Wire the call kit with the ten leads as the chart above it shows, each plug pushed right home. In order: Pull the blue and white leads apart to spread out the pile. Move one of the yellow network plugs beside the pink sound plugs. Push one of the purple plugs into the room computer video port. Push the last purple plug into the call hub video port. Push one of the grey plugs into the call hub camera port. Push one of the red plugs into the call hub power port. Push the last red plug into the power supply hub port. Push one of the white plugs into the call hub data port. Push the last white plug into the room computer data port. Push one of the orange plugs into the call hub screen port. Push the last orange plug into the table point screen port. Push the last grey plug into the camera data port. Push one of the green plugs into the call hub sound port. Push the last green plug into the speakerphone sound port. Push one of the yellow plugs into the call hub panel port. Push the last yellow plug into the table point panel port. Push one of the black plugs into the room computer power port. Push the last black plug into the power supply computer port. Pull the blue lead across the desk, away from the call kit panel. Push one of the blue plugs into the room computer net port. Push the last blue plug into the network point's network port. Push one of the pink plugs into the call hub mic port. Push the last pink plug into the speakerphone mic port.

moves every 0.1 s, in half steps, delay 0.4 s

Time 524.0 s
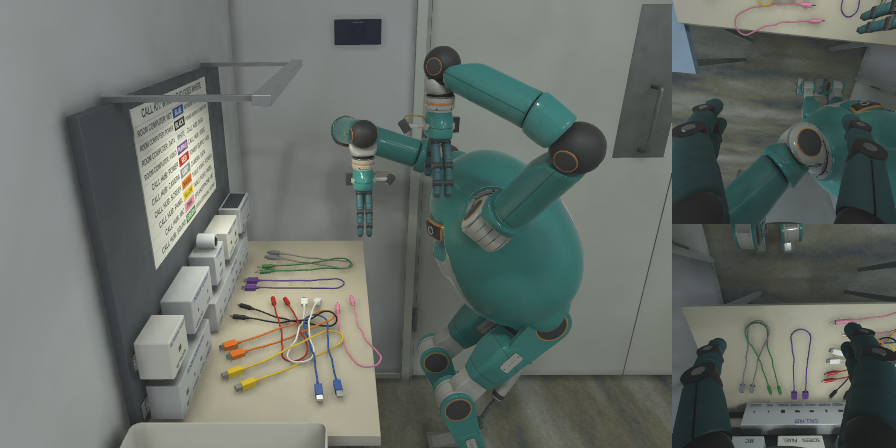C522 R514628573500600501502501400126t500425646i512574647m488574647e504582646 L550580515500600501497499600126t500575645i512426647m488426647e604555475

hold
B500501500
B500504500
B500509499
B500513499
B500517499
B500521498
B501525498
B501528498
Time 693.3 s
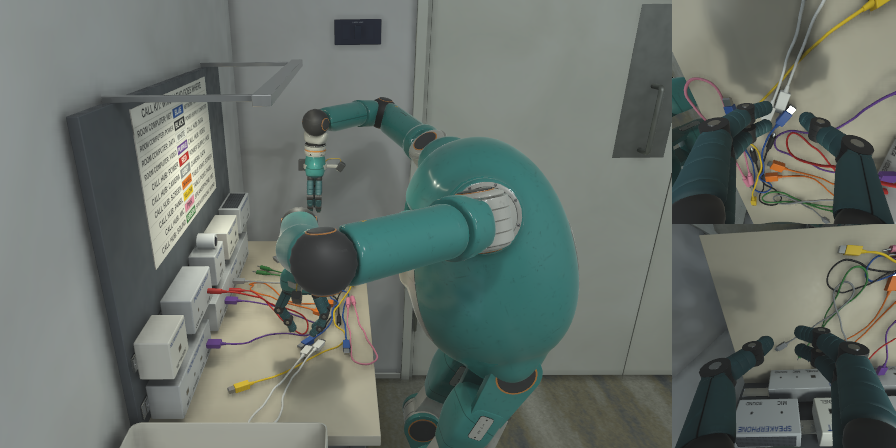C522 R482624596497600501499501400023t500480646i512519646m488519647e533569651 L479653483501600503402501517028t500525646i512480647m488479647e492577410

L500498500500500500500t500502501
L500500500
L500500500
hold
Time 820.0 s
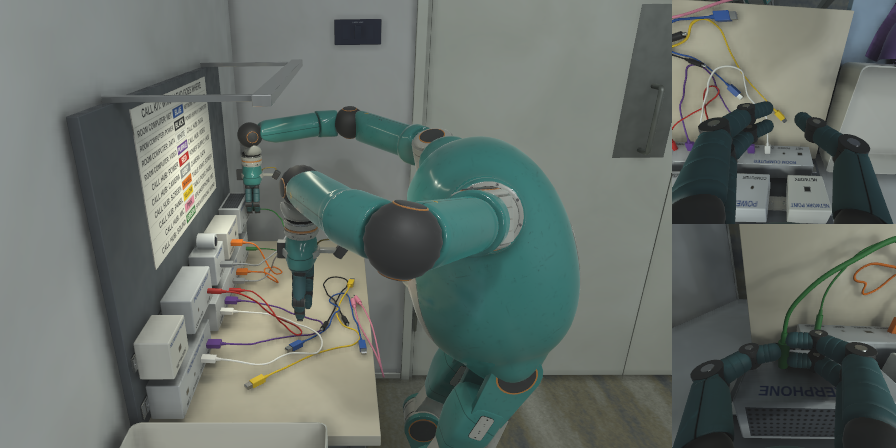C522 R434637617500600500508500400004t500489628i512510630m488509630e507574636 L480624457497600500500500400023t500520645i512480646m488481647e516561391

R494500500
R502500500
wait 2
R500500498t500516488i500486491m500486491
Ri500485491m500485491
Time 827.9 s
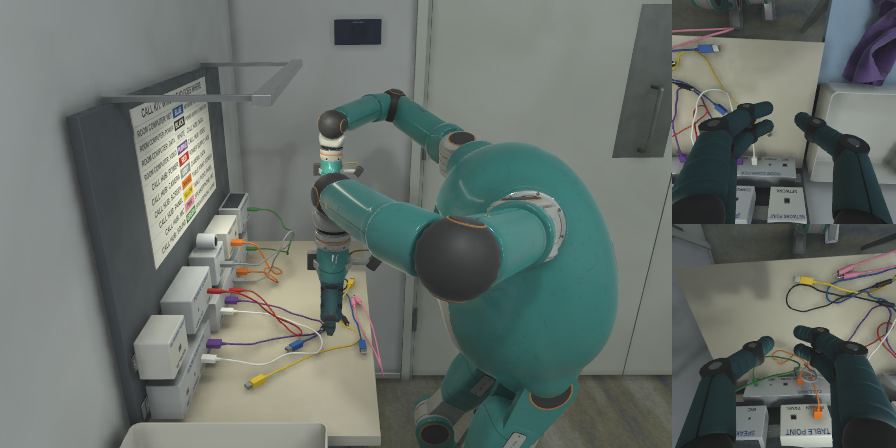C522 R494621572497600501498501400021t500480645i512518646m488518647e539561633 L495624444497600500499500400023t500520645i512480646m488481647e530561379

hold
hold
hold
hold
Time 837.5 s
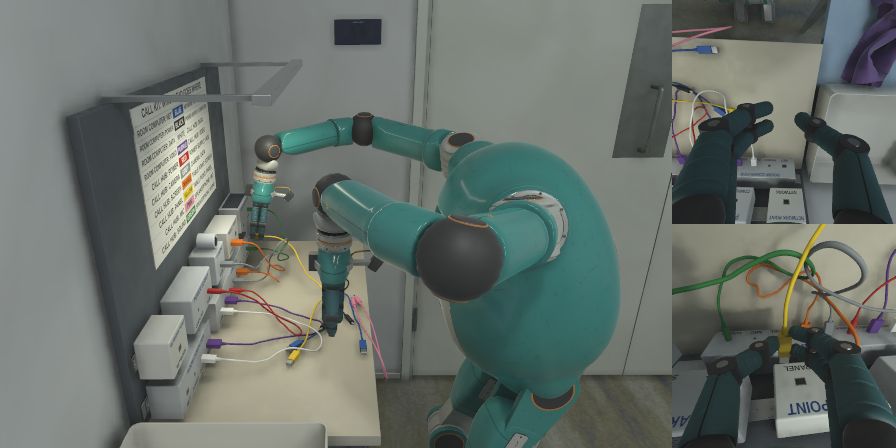C522 R443638577484598491505491400008t500488645i512513647m488513647e517575619 L495624445497600500499500400023t500520645i512480646m488481647e531561379

hold
R496528500
R494558500
R494576500
R492572500500502500500
R490566500
R488554500
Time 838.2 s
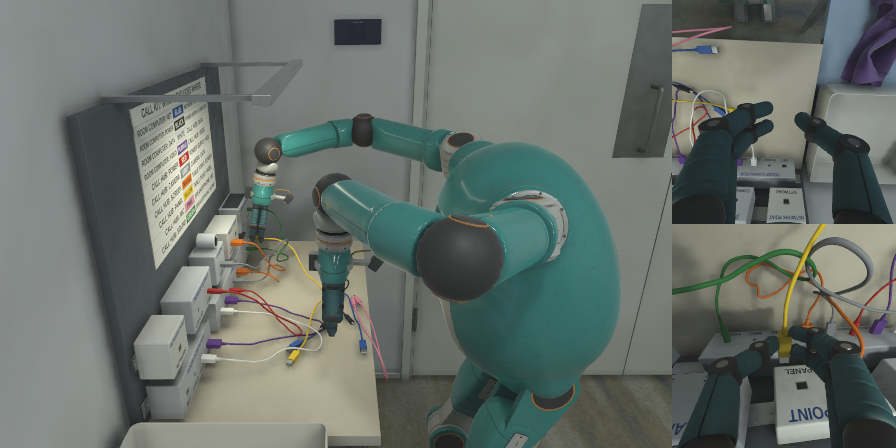C522 R442641577484598491505492400008t500488645i512513647m488513647e517576618 L495624445497600500499500400023t500520645i512480646m488481647e531561379

R492532500
hold
hold
hold
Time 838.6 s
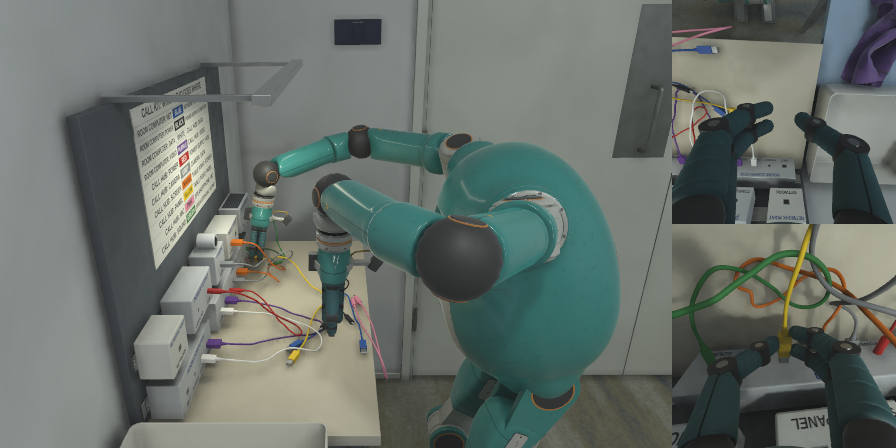C522 R441656577484598491504491400008t500488645i512513647m488513647e515584617 L495624445497600500499500400023t500520645i512480646m488481647e531561379

hold
R492500500
R486500500502498502500
R484500498
R488500500
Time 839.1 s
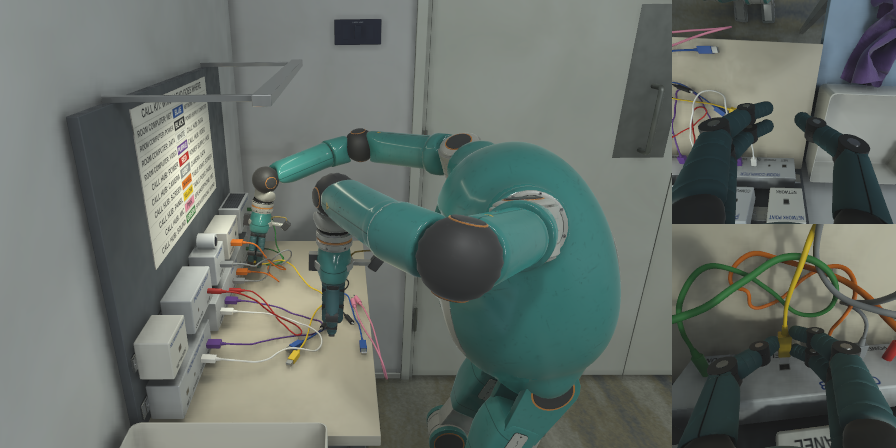C522 R440659577484598491504492400008t500488645i512513647m488513647e514586616 L495624445497600500499500400023t500520645i512480646m488481647e531561379

R488500500
R490500500
Rt500526486i500478490m500478490
Rt500529483i500476488m500475488
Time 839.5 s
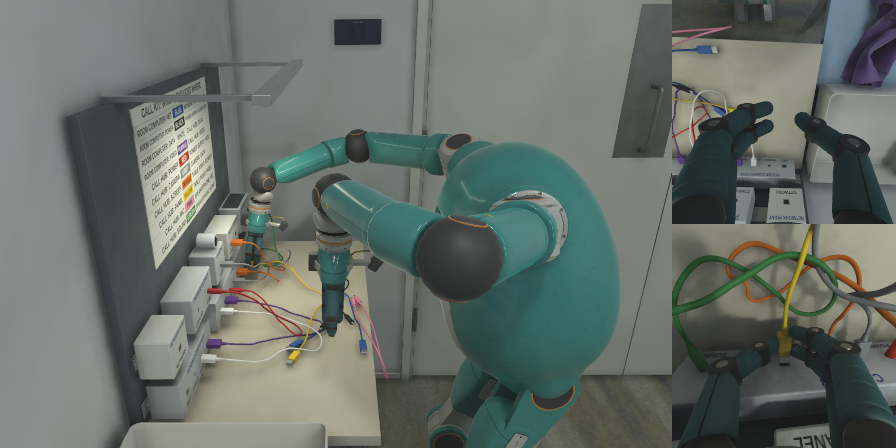C522 R438659577483598492505492400008t500488645i512513647m488513647e513586614 L495624445497600500499500400023t500520645i512480646m488481647e531561379

R494500500t500531480i500473486m500473486
Rt500533479i500472485m500472485
hold
R492498500
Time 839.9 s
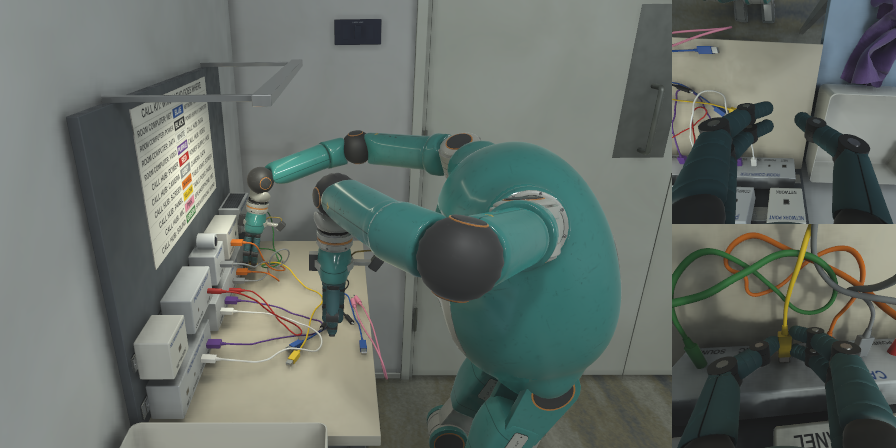C522 R436659577484598492505492400008t500488645i512514647m488513647e512587613 L495624445497600500499500400023t500520645i512480646m488481647e531561379

R486498500e494494494
R482500500
R480500500
R476498500
R472500500
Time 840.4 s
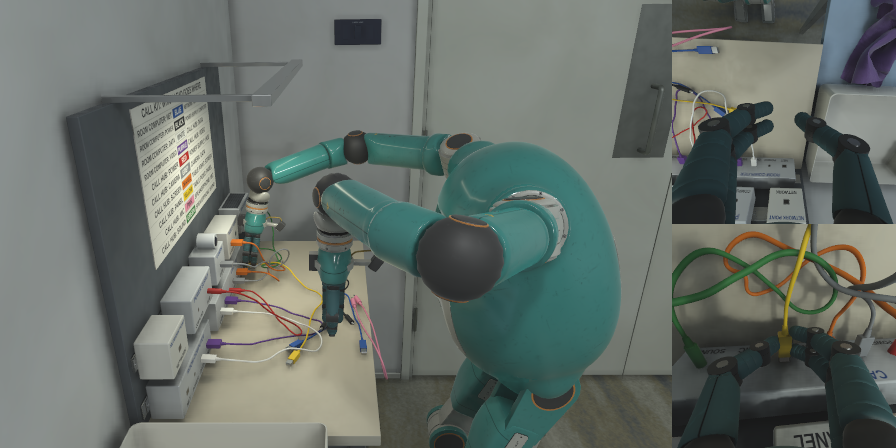C522 R436659577484598492505493400008t500488645i512513646m488513647e512587613 L495624445497600500499500400023t500520645i512480646m488481647e531561379

R476500500
hold
hold
hold
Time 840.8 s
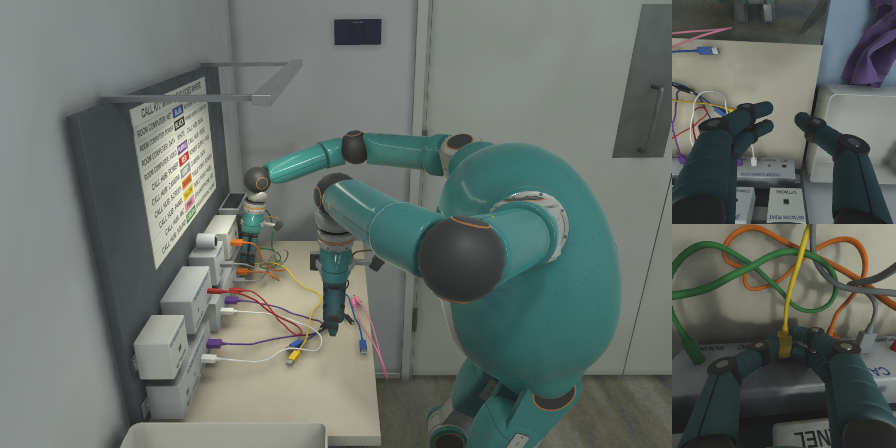C522 R434659577484598492505493400008t500488644i512514646m488513647e510587611 L495624445497600500499500400023t500520645i512480646m488481647e530561379

R492500500
R502500500
R502500500
hold
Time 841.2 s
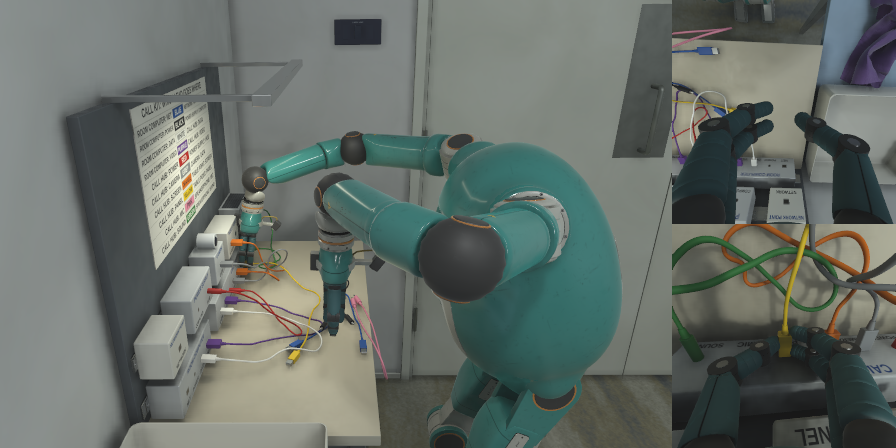C522 R434659577485599492505493400008t500488644i512514646m488513647e509587610 L495624445497600500499500400023t500520645i512480646m488481647e530561379

hold
Rt500526485i500479490m500478489
Rt500509496i500492497m500492497
Rt500499500i500501500m500501500
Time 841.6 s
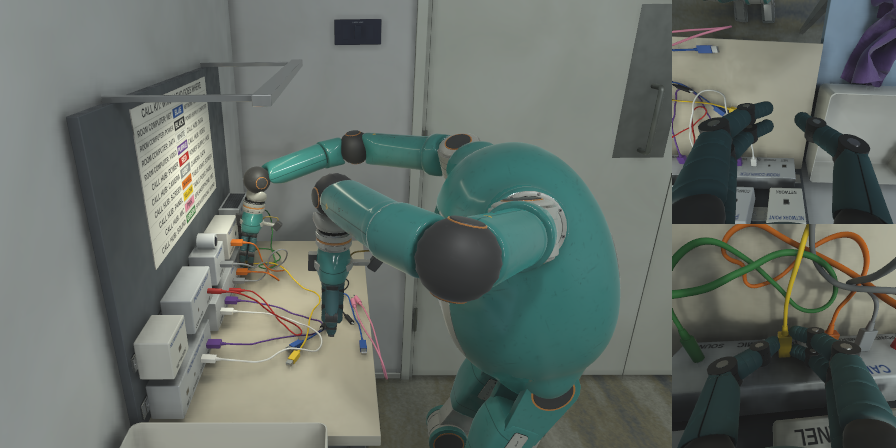C522 R434659577484598492505492400008t500488644i512513646m488513647e510586612 L495624445497600500499500400023t500520645i512480646m488481647e530561379

Rt500498500i500502500m500502500
Rt500497500i500503500m500503500
Rt500497500i500503500m500503500
hold
Rt500498500m500503500
hold
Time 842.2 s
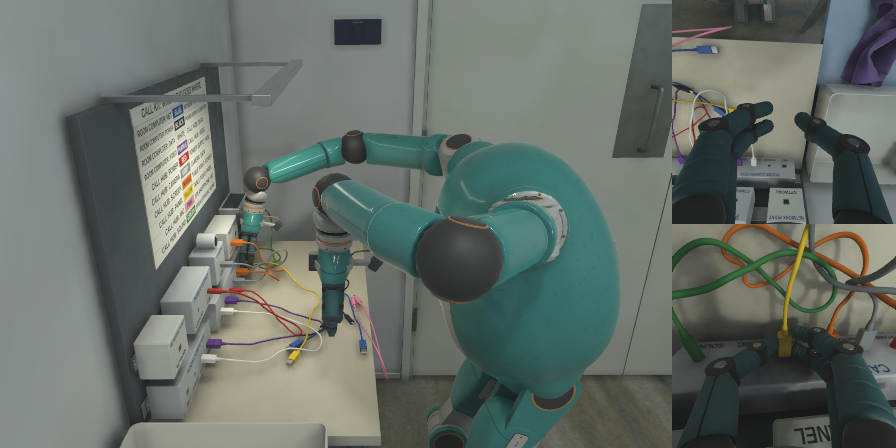C522 R434658577483598492505492400013t500485645i512516647m488515647e511586612 L495624445497600500499500400023t500520645i512480646m488481647e530561379

Rt500498501m500501500
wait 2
Lt500503501i500497501m500497501
Lt500516505i500485504m500484504
Lt500532505i500465504m500466504
Lt500545500i500459500m500458500
Lt500535497i500462496m500461496
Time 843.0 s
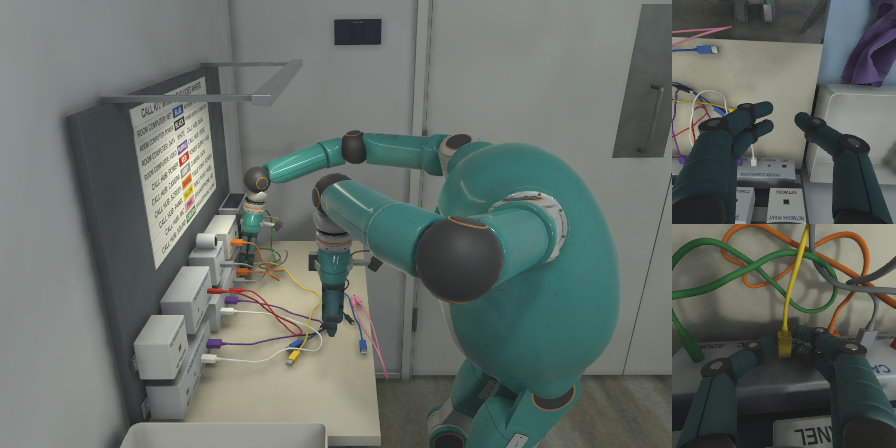C522 R434659577483598492505492400021t500481646i512518647m488519647e511586612 L495624445497600500499500400023t500521645i512480646m488481647e530561379

Lt500523495
Lt500511497i500488497
hold
hold
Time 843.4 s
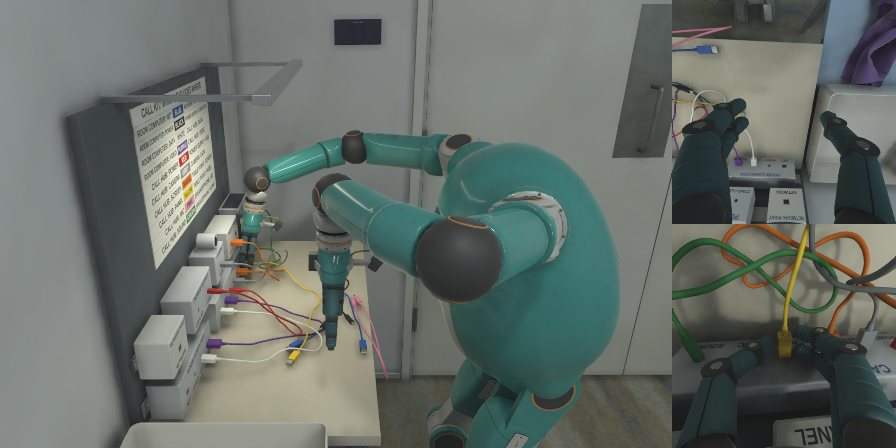C522 R434659577483598492505492400021t500481646i512518647m488519647e511586612 L495624445497600500499500400099t500559650i512443650m488444651e530561379

R512468500 L498500482t500492500i500508500m500508500
R524434498 L493500462t500488500i500512500m500512500
R530408498500496502500 L493500454t500489499i500511500m500510499
R530402498500492500500e520446522 L495500454t500492499i500511499m500509499
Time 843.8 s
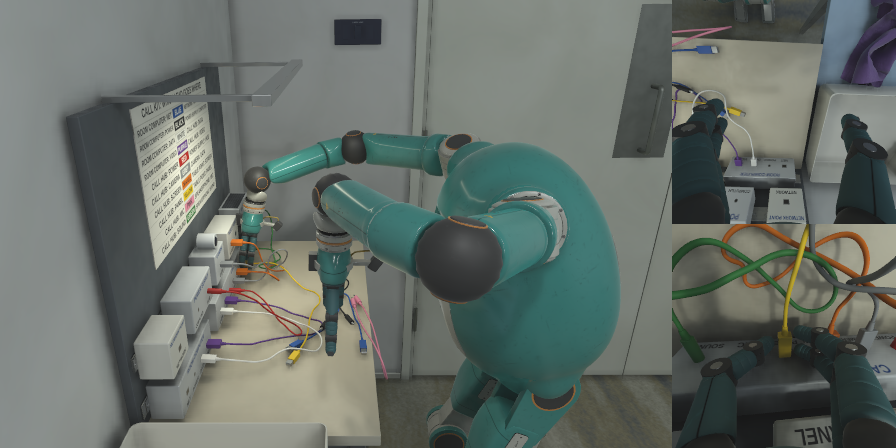C522 R434659577483598492505492400021t500481646i512518647m488519647e511586612 L495624445497600500499500400126t500575646i512426647m488426647e530561379

R526396496500486498500 L493500454t500493499i500511499m500510499
R528400492502478496500 L493500454t500494500i500511500m500511500
R548424475502474494500 L493500454t500494500i500513499m500512500
R569454457502474496500 L493500456498498500500t500493500i500513494m500512496
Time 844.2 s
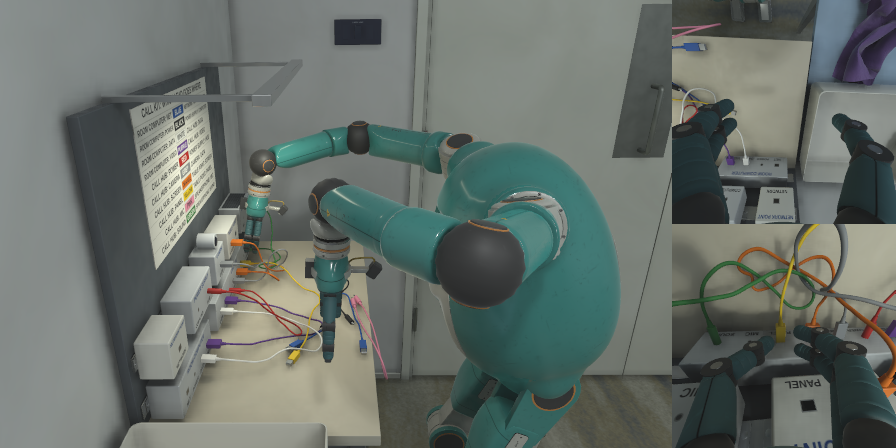C522 R439644576482598492507493401021t500481646i512518647m488519647e514581616 L494624437497600501499501400107t500563646i512439647m488439647e535561376

R583478447504474496500 L493500456t500492500i500513490m500512492
R587490443504474496500e516482512 L493500458t500492500i500513486m500514485
R587498439502476496500e510484506 L496500474t500491497i500511490m500512488
R581502433502476496500 L498500490t500491493i500510495m500510493
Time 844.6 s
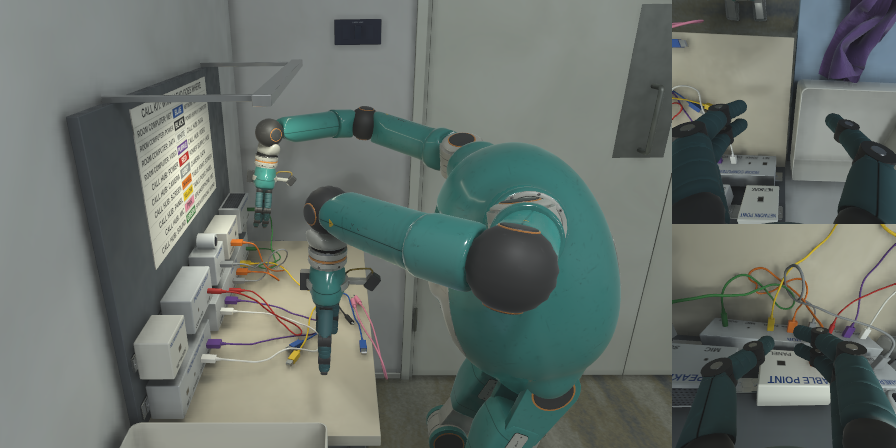C522 R448626572486599490522493403021t500481646i512518647m488519647e517571619 L492624427497600501499501400085t500555646i512454646m488452646e543561372

R565512419502474496500 Lt500491489i500509498m500510497
R547520407504474496500 Lt500488487i500511499m500512499
R536526401504474496500 Lt500489491i500506500m500505500
R532526399502474498500 Lt500492495i500505500m500505500
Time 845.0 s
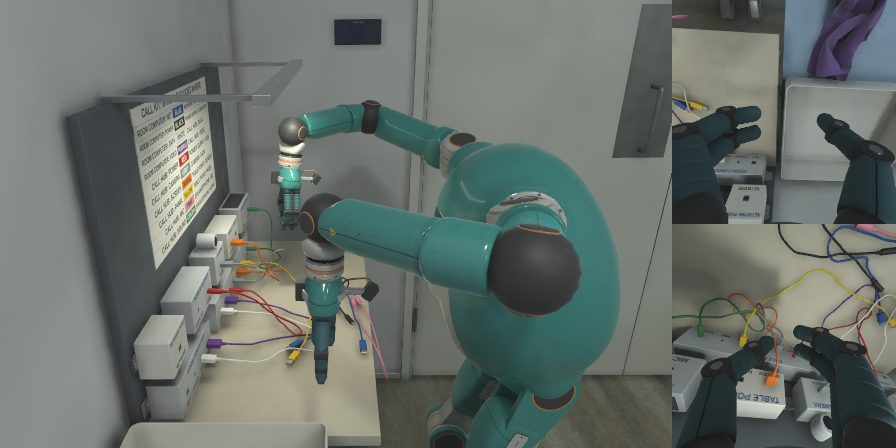C522 R466624560490599490540495408021t500481646i512518647m488519647e521567621 L491624421497600500500500400057t500544644i512471632m488470632e548561371

R530528400502474498500e449510431 Lt500494499m500503500
R530528402504474498500 Lt500495500m500503500
R530528402504476498500 Lt500492500
R530530400502476498500
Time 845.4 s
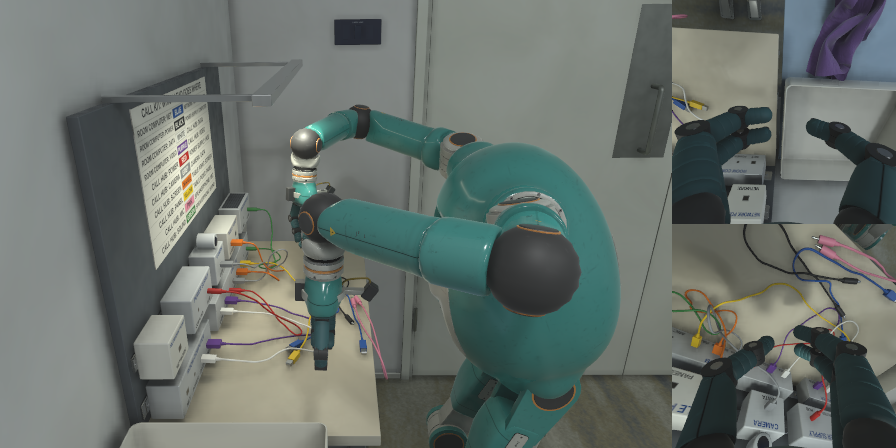C522 R476628540494599492557497418021t500481646i512518647m488519647e513569614 L491624420497600500500500400033t500530630i512481631m488480631e548561371

R518532400502474500500 Lt500495500
R506536400504474500500 Lt500498499i500503499m500503499
R488542404504476500500e474522398 Lt500498500i500501500m500501500
R475548408502476500500e482524400 Lt500498499i500502499m500502499
